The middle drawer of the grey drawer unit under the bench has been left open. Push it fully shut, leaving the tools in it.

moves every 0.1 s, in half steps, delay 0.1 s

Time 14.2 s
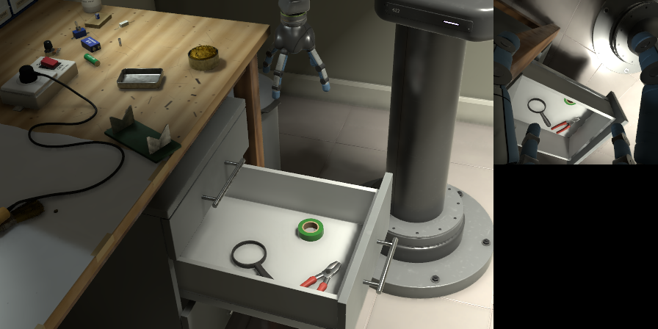C539 R514727617500600500581500441150t500414647i586500647m500586647r414500647e531574620

hold
R509504487500502502500
R522508467500506506500
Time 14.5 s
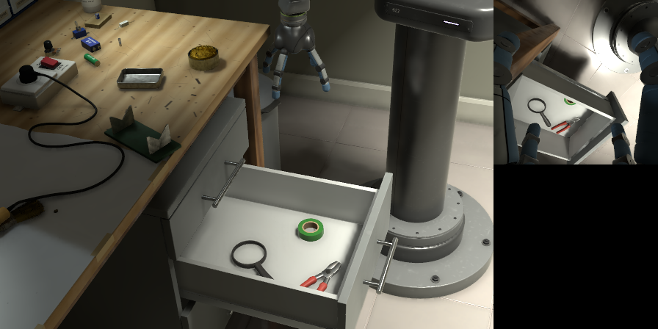C539 R514727617500600500581500441150t500414647i586500647m500586647r414500647e531574620

R540516437501510510500
R554522410501514514500
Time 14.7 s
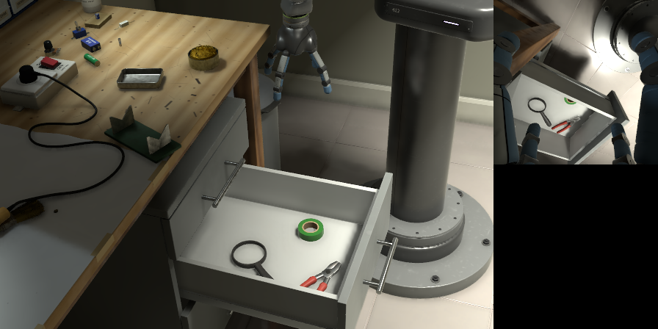C539 R515727615499600500580501440150t500414647i586500647m500586647r414500647e531574618

R567528391501516518500
R575532381503518520500
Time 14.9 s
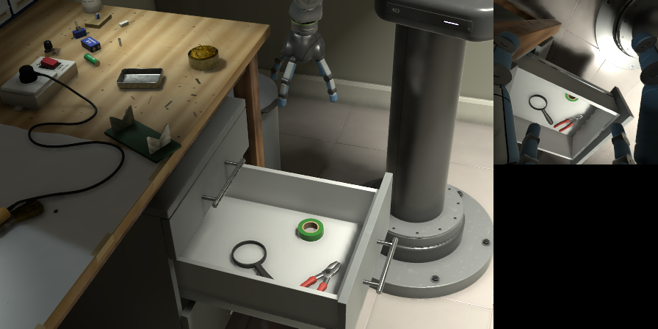C539 R519729608495600500578504437150t500414647i586500647m500586647r414500647e532575611

R580536375503520522500
R580536373503520522500e593544322
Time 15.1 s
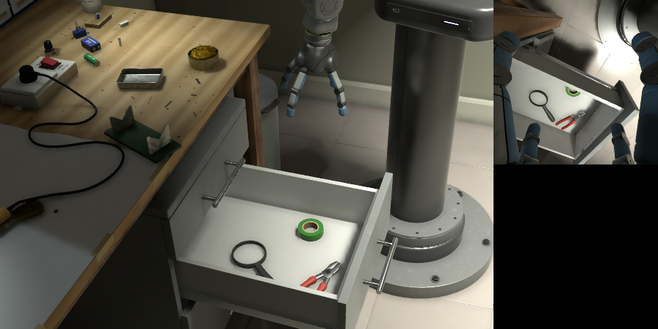C539 R523731601491600501575507435150t500414647i586500647m500586647r414500647e534577598

R580538373501520522500
R580538371501518522500
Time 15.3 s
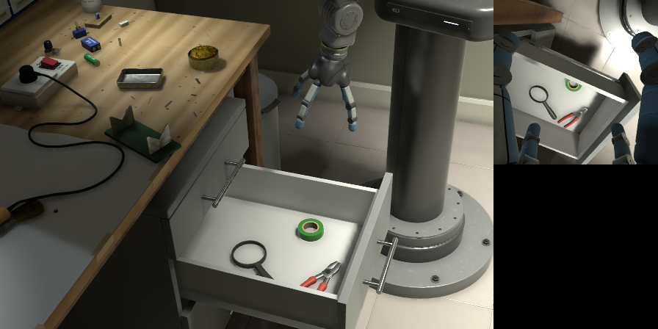C539 R530734589484599503570513430150t500414647i586500647m500586647r414500647e540580584

R578540375501518520500
R575538381501516520500e666552377
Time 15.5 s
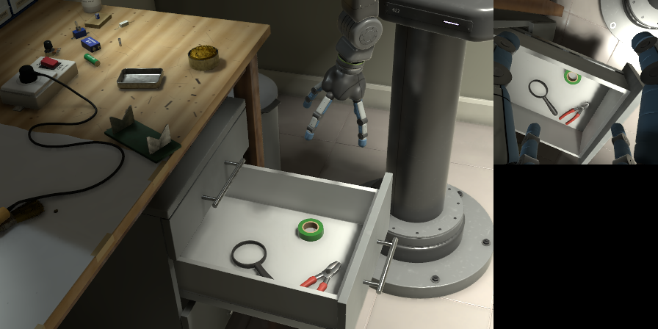C539 R535737579479598505565518426150t500414647i586500647m500586647r414500647e549584571

R569536389501516518500e676552399
R562532402501514516500
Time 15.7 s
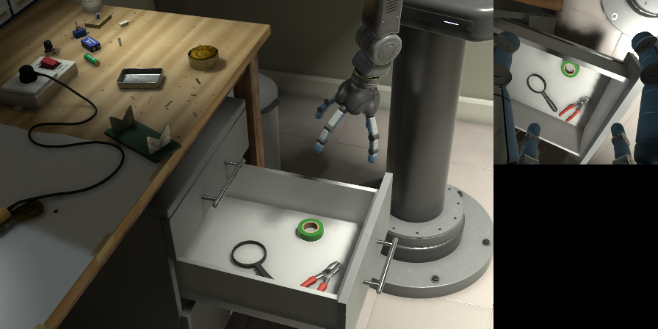C539 R540740570474596506561521424150t500414647i586500647m500586647r414500647e561588561

R555530414501512512500
R547528425501510512500
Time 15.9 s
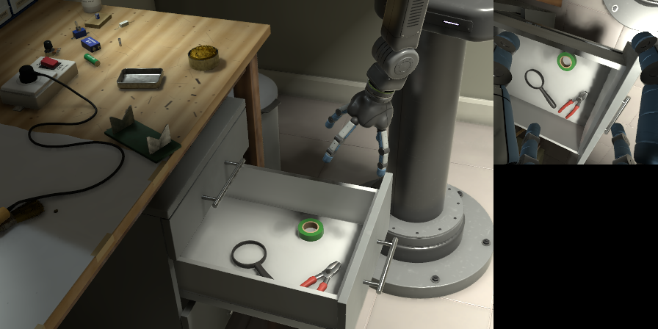C539 R544742564472596508558524422150t500414647i586500647m500586647r414500647e574592553

R545528427501508510500
R545528425501508510500
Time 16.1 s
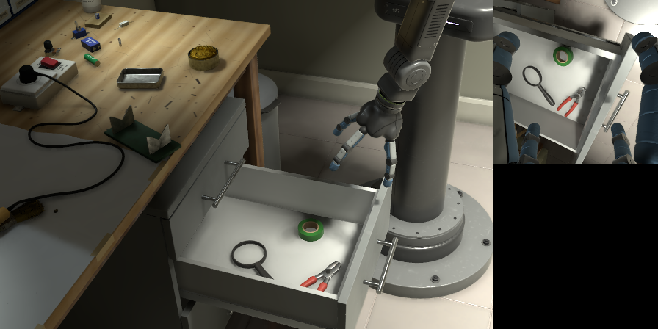C539 R548745557468594510554526420150t500414647i586500647m500586647r414500647e588596549

R545528423499508510500e703600515
R547530419499508510500e676602529
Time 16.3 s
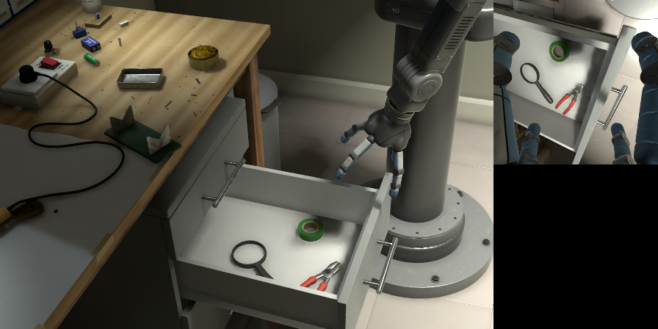C539 R550747553467594511552528419150t500414647i586500647m500586647r414500647e604602547

R554538408499510512500e653616542
R563548396501512516500e638636553
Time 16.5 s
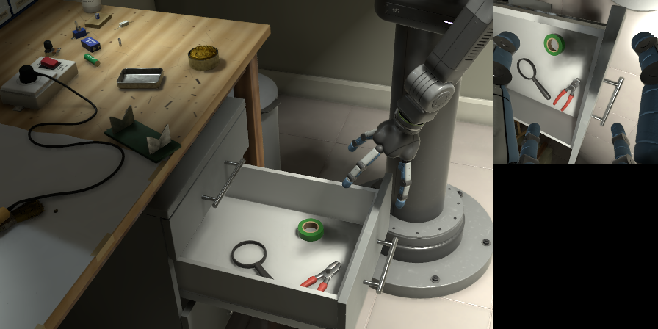C539 R554749545464593511549529418150t500414647i586500647m500586647r414500647e619610549

R569560385501514516500e614650557
R571568383501514518500
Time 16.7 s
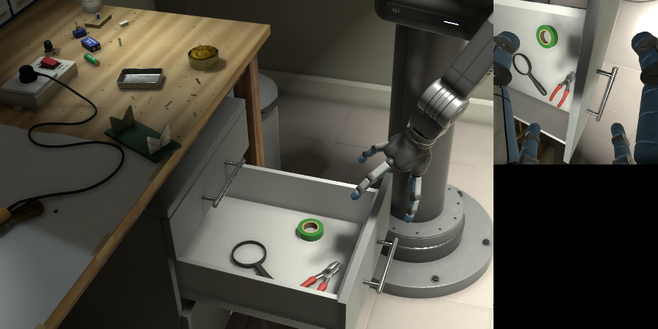C539 R559753537461591513545531416150t500414647i586500647m500586647r414500647e630620552

R567578386501514516500
R563588392501514516500
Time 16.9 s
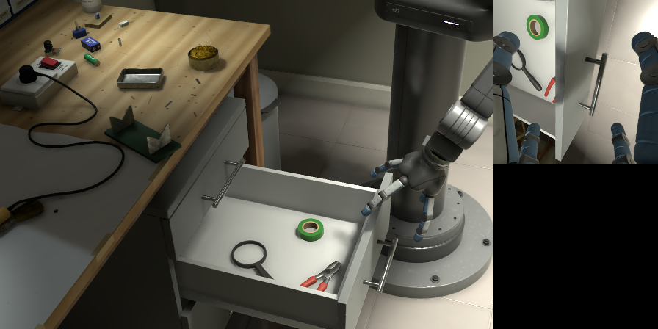C539 R562757530459590514541533415150t500414647i586500647m500586647r414500647e638632556

R550598407501512514500e456626505
R535600424501510512500e427608491
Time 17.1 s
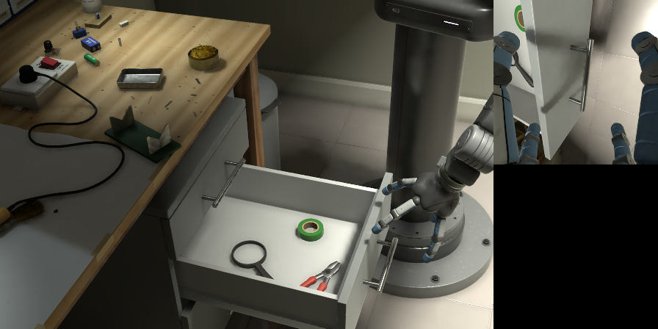C539 R568765520455587517535536414150t500414647i586500647m500586647r414500647e639643559

R511594447499508508500e415586483
R488582469498506506500e417570485
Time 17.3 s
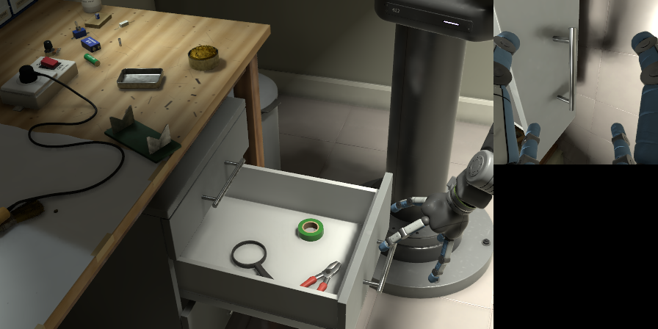C539 R570771515453586519533537413150t500414647i586500647m500586647r414500647e635653559

R467564490e431546486
R454544505e445522483
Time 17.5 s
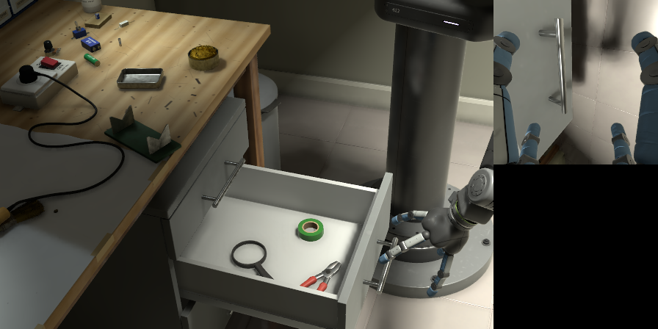C539 R570777512451585520530538412150t500414647i586500647m500586647r414500647e628659558

R451526513e459500483
R451512515e469488480
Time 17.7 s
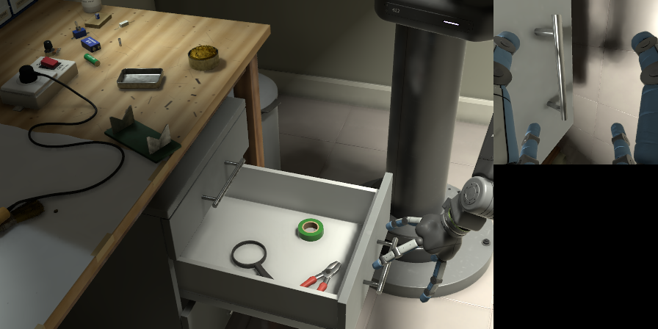C539 R566782512451585520529538412150t500414647i586500647m500586647r414500647e623662557

R449506519e475484482
R439502522
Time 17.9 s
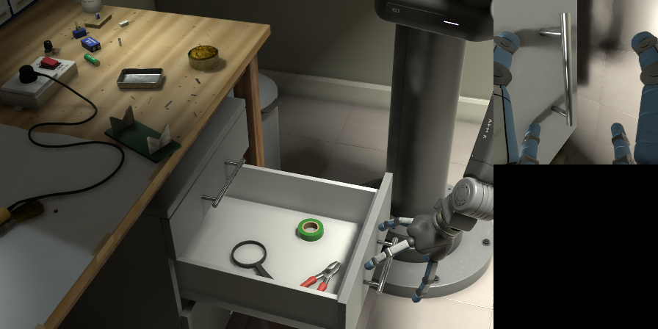C539 R563783513451585520529538412150t500414647i586500647m500586647r415501647e621661555

R412500534
R390500541
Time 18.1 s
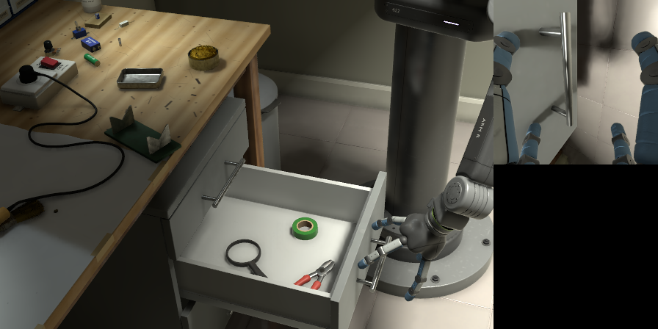C539 R558783515451585520529538412150t500414647i586500647m500586647r415501647e619660554

R371500550
R357500555
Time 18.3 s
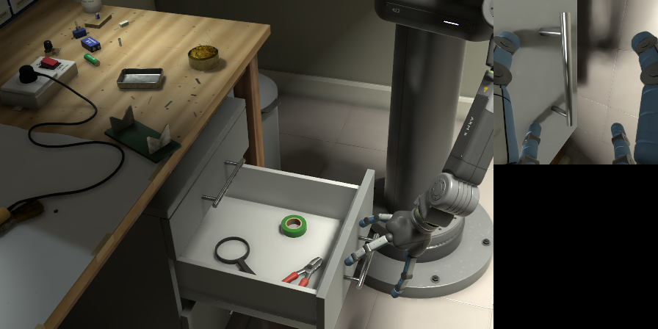C539 R550783518451585520529538412150t500414647i586500647m500586647r415501647e616659553

R351500558r498498499
R349500558e415498483
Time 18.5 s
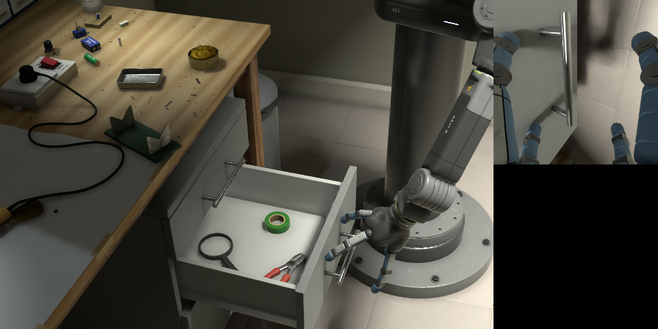C539 R540783522451585520529538412150t500414647i586500647m500586647r415501647e612658551

R349500558
R349500558
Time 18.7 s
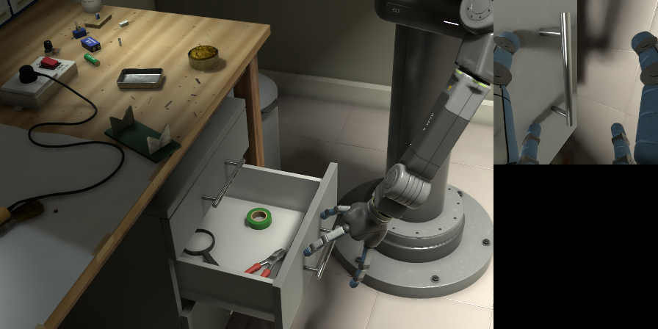C539 R529783527451585520529538412150t500414647i586500647m500586647r415501647e605658550

R351500558t500499500
R351500558
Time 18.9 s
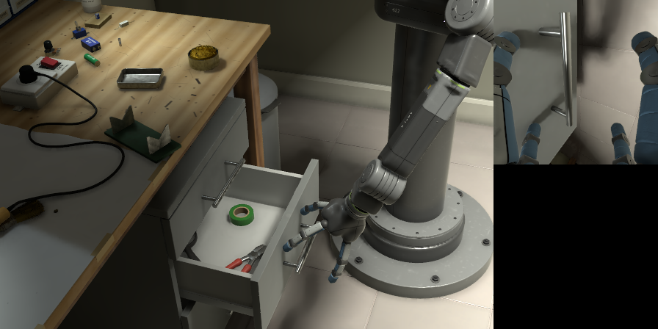C539 R518783531451585520529538412150t500414647i586500647m500586647r415501647e598658549

R355500557
R359500555t500499499r498498499
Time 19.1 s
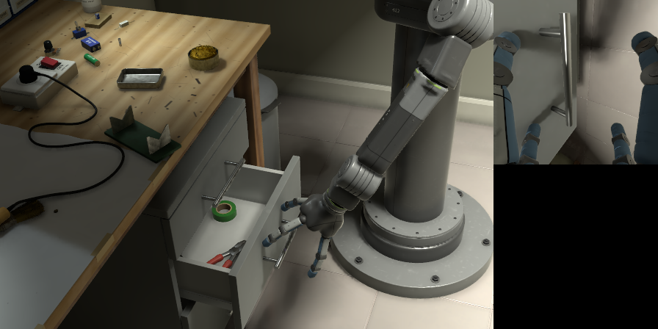C539 R507783536451585520529538412150t500414647i586500647m500586647r414500646e590658549

R373500550
R389500543
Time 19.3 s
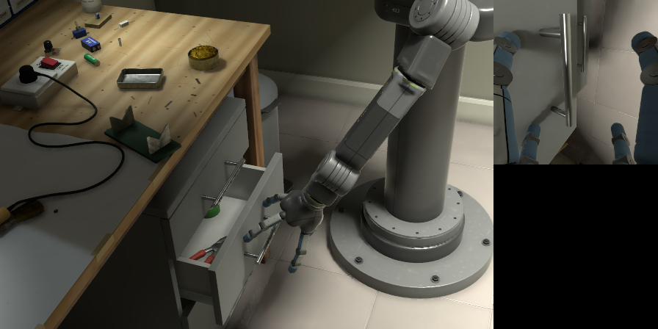C539 R499783539451585520530538412150t500415647i586500647m500586647r414501646e582658550

R412498534r499497500
R431498524
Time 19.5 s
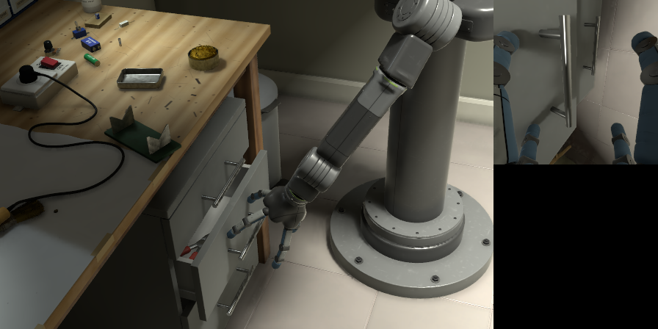C539 R488783544451585520530538412150t500414646i586500647m500586647r413500646e574659552

R451498517
R463500514
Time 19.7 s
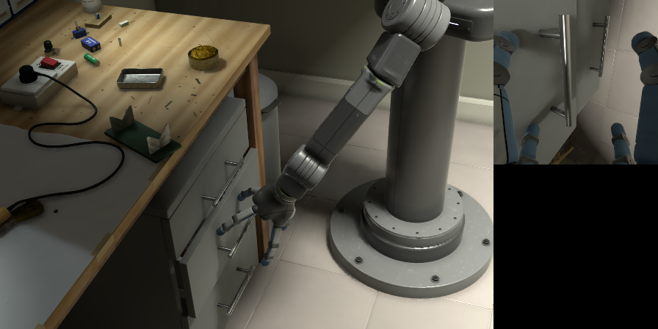C539 R483783546451585520530538412150t500414646i586500647m500586647r413499646e569659554

R473500510
R480500507r501501501
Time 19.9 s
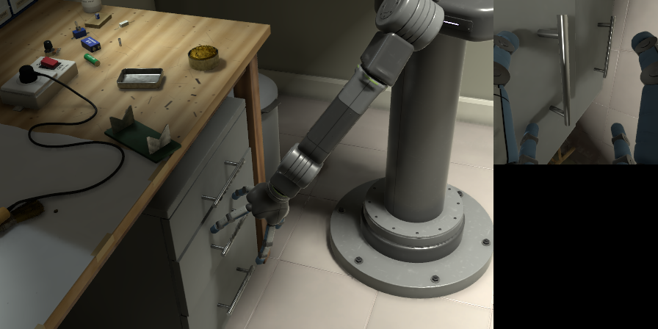C539 R480783547451585520529538412150t500414646i586500647m500586647r413498646e567660555

R486500505r501502501
Rr501501500
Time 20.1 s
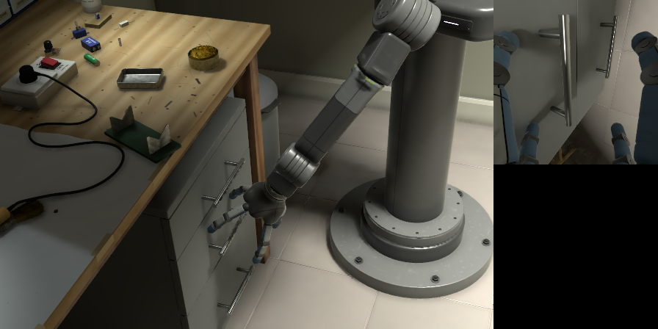C539 R479783547451585520529538412150t500414646i586500647m500586647r413499647e565660555

hold
Rr499499499
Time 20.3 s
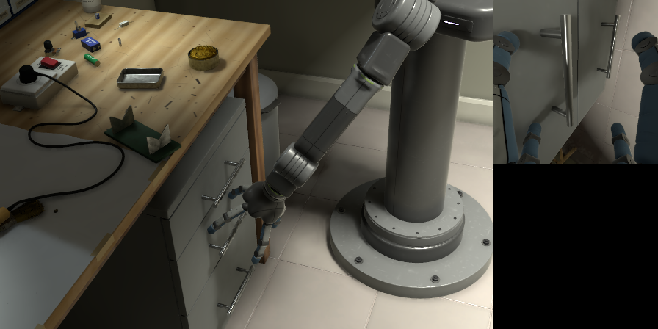C539 R478783547451585520529538412150t500414646i586500647m500586647r415501647e565660555

hold
Rt500500501
R500502500r498498500
R520502493r498497499
